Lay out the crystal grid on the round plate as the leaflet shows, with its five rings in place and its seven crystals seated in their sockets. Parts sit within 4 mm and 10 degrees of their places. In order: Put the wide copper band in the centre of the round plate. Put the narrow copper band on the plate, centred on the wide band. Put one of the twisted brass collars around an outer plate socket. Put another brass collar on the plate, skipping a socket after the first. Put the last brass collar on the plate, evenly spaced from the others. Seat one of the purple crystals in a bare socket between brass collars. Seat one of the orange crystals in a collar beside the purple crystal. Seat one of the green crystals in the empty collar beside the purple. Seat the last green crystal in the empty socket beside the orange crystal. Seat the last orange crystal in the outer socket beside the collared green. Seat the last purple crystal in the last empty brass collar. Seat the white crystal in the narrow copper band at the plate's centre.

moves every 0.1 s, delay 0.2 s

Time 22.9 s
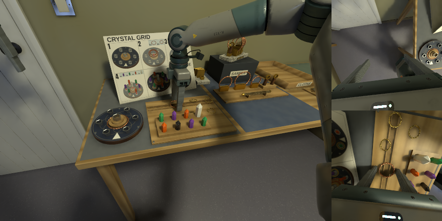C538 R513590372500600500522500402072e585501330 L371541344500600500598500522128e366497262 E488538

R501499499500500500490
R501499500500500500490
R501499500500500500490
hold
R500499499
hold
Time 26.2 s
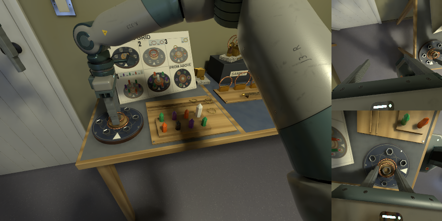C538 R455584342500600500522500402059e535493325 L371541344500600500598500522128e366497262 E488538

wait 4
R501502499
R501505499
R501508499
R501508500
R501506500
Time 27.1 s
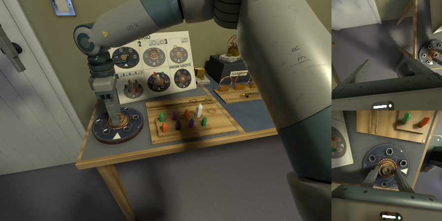C538 R455586342500600500522500402059e535494326 L371541344500600500598500522128e366497262 E488538

R501504500
hold
R501500499
hold
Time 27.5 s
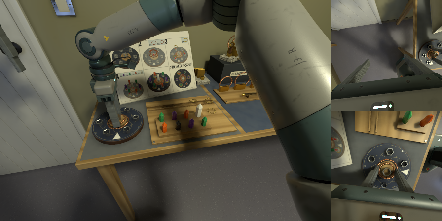C538 R455588343500600500522500402059e535494326 L371541344500600500598500522128e366497262 E488538

hold
R501500499500500500510
hold
hold
R501499499
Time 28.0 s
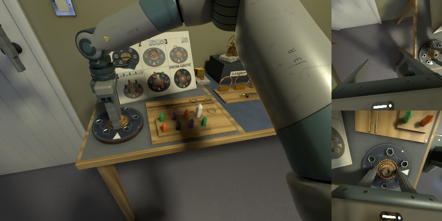C538 R455588342500600500522500402069e535494326 L371541344500600500598500522128e366497262 E488538

R501494499
R501486499
R505474500e505490494
R512463501e512485491
R527459505e526482492
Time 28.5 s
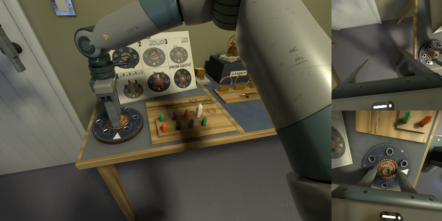C538 R455585342500600500522500402069e535493326 L371541344500600500598500522128e366497262 E488538

R544464508e542484496
R560473512e555487499
R569482513e563492500
R573488514500500500481e565496500
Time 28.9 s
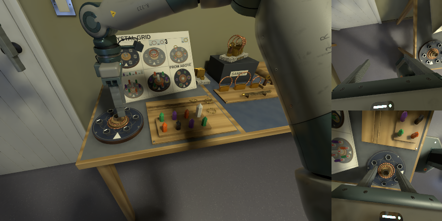C538 R469572346500600500522500402069e547487323 L371541344500600500598500522128e366497262 E488538

R574492514e565500498
R574494514e565503497
R574495514e564506495
R574495514e562508493
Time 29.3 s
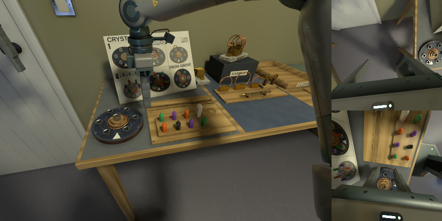C538 R492570351499600500522500402050e569486323 L371541344500600500598500522128e366497262 E488538

R574495514e561510491
R575496514e560512489
R575496514e558514487
R574499513e556516486
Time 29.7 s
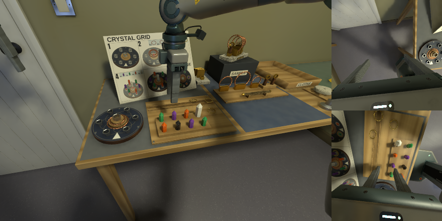C538 R512569355499600500522501402050e590488320 L371541344500600500598500522128e366497262 E488538

R573503514e556526490
R569510513e554535494
R563519512e547536495
R551528509
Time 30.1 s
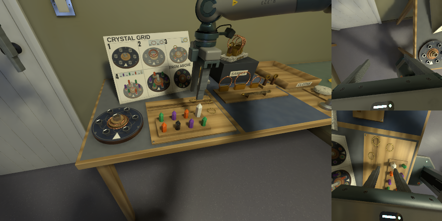C538 R538570361499600500522500402050e609495316 L371541344500600500598500522128e366497262 E488538

R536535506
R522535503e518530506
R511532501e511528510
R505524500
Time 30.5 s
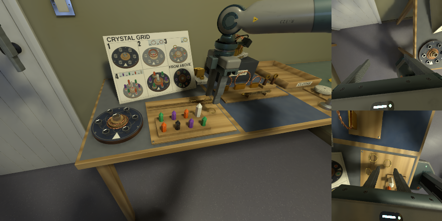C538 R550581363500600500522500402050e620505315 L371541344500600500598500522128e366497262 E488538

R502514500
R501507500
hold
hold
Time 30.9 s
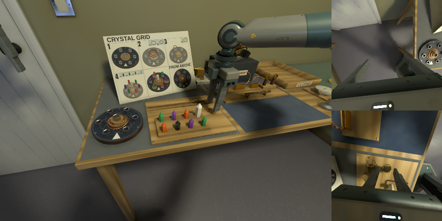C538 R550586363500600500522500402050e622511317 L371541344500600500598500522128e366497262 E488538

hold
R500499499
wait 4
R499499499
hold
hold
hold
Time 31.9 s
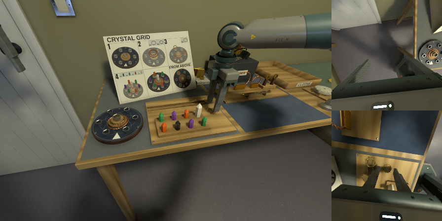C538 R550586363500600500522500402050e621511317 L371541344500600500598500522128e366497262 E488538

hold
R499504498
R498510497
R498514497
R499515498
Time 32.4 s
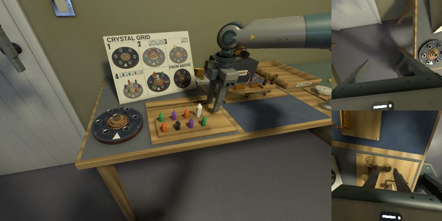C538 R550587363500600500522500402050e621511317 L371541344500600500598500522128e366497262 E488538

R499511499
R500507499
hold
hold
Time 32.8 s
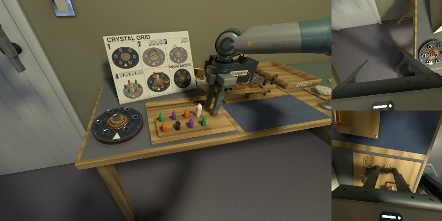C538 R549591363500600500522500402050e621513318 L371541344500600500598500522128e366497262 E488538

hold
R500500499500500500460
R500500499500500500460
R500500499500500500460
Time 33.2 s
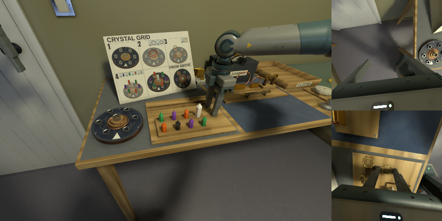C538 R549592363500600500522500402046e621513318 L371541344500600500598500522128e366497262 E488538

R500500499500500500490
R500500499500500500490
R500500499500500500490
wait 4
R500491499
R500480499
R500464499e496484494
R497451499e492478493
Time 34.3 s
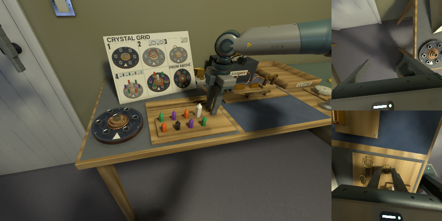C538 R549589363500600500522500402038e621513318 L371541344500600500598500522128e366497262 E488538

R486446498500502500500
R471449497500505500500
R453460496500509500500
R439472495500512500500e448470515
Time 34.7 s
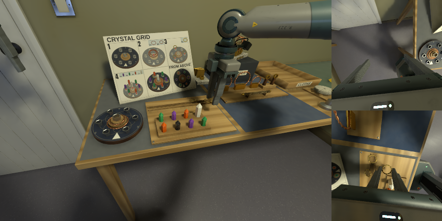C538 R546574363500600500520500402038e617505316 L371541344500600500598500522128e366497262 E488538

R429484494500513500500
R425492494500512500500
R425497494500512500500
R425501494500512501500e433486517
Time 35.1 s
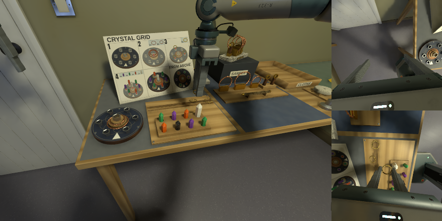C538 R525567361501600500507500400038e600496321 L371541344500600500598500522128e366497262 E488538

R425502494501512501500
R424503494501513501500
R424503493501513501500
R425504493500513501500e428498507
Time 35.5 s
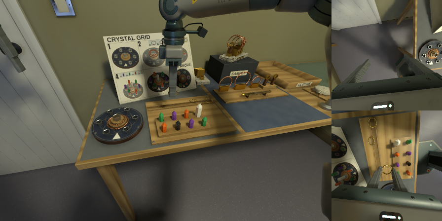C538 R501568359501600500493500400038e578491326 L371541344500600500598500522128e366497262 E488538

R425503494500512501500
R425504494500512501500
R425506494501511501500
R426509494501511501500
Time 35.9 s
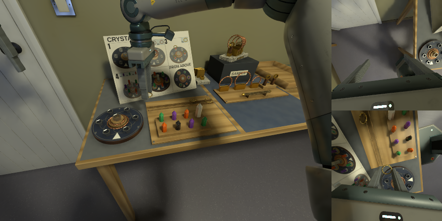C538 R476569357501600499479499402038e555491327 L371541344500600500597500522128e366497262 E488538

R429514494501512501500e428516496
R435520494501513501500e432519495
R448525495501511501500e445520496
R463528497501508501500
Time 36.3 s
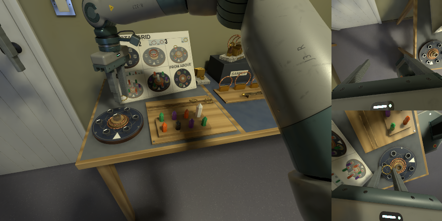C538 R451574355501600500465500406038e533495326 L371541344500600500598500522128e366497262 E488538

R480527498
R491524499
R497517499
hold
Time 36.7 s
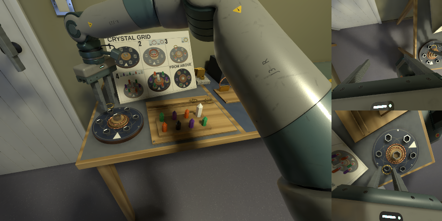C538 R443583355500600500460500408038e523500326 L371541344500600500597500522128e366497262 E488538

L501499499
hold
hold
hold
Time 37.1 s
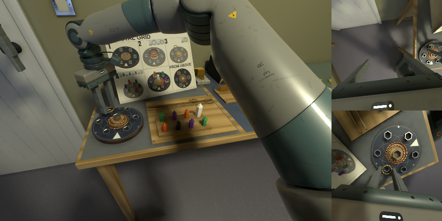C538 R443584355500600500460500408038e523501326 L371541344500600500597500522128e366497262 E488538

hold
hold
hold
R503499500
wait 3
R501499499
hold
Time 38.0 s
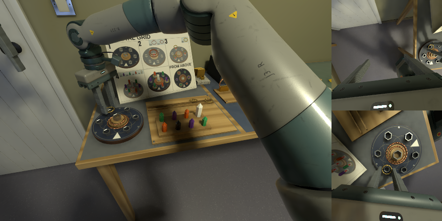C538 R443585355500600500460500408038e523501327 L371541344500600500598500522128e366497262 E488538

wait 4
R500503499
R499508499
R499512500
R500513500
R501509500
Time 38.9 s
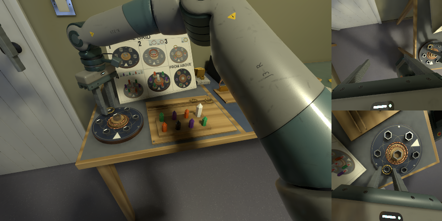C538 R443587355500600500460500408038e522502327 L371541344500600500598500522128e366497262 E488538

R501505499
hold
hold
hold
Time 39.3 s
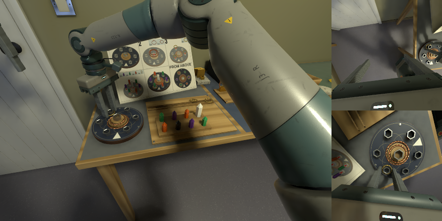C538 R443589355500600500460500408038e522503328 L371541344500600500598500522128e366497262 E488538

R502499499500500500510
hold
hold
R501499499
R501498499
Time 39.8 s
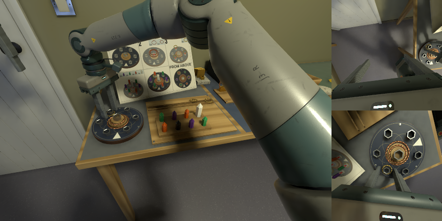C538 R443589355500600500460500408048e522503328 L371541344500600500598500522128e366497262 E488538

R501490499
R502480500
R508466501
R518456503500499500500
R534455507500495500500e529480498
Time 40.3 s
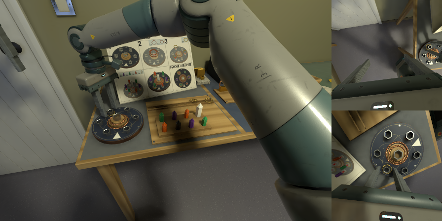C538 R444585355500600500460500408048e523501327 L371541344500600500597500522128e366497262 E488538

R550460511500490500500e543481502
R562471513499487500500e555485506
R570481515499486500503e562490508
R574490515499487500500
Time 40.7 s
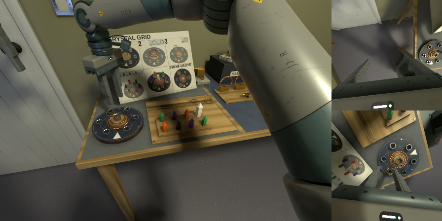C538 R459571359500600500470500405049e536494327 L371541344500600500598500522128e366497262 E488538

R575496515500488500500
R575500515500489500500
R575503516500489499500e563507503
R575505516500489499500e561509501
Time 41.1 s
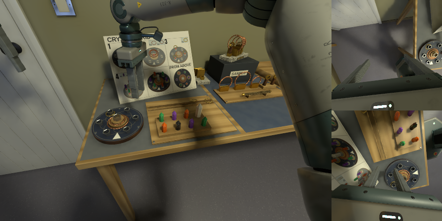C538 R483570364499600500483500402051e558493329 L371541344500600500598500522128e366497262 E488538

R575506516500488499500e560511499
R576507516500489499500e560514498
R576507515500490500500e559516496
R575508516500491500500e557517494
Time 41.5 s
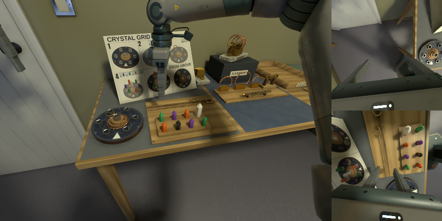C538 R503572369500600500494500400051e578496329 L371541344500600500598500522128e366497262 E488538

R575509515500491500500e554518492
R574510515500490499500e551520491
R574512515500489499500e548522490
R571517515500487499500e545525491
